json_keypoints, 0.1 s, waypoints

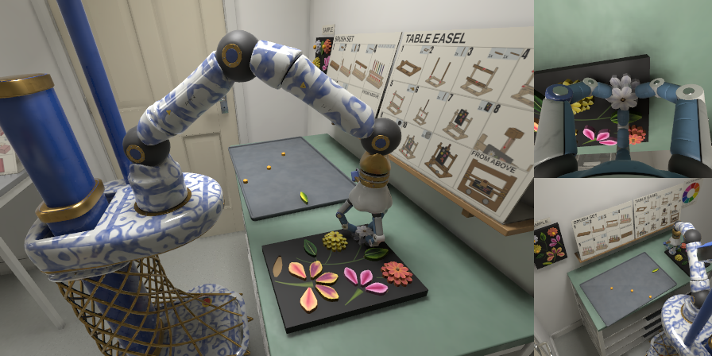R 563 -246 33, 0 0 -100, 80 -60 0, 36, tips 0 -25 132, 23 14 132, -23 14 132. Base. Camera 260 -673 470, 14 86 -49, 98 -20 -6
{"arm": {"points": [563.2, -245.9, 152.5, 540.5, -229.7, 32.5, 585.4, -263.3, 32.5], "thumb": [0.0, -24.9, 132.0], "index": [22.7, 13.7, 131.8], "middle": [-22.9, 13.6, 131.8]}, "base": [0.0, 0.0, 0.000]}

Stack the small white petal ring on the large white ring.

{"arm": {"points": [563.2, -247.0, 148.3, 546.6, -234.0, 28.3, 579.5, -259.0, 28.2], "thumb": [0.0, -15.2, 126.3], "index": [6.7, 6.3, 123.4], "middle": [-7.0, 6.1, 123.3]}, "base": [0.0, -0.5, 0.000]}
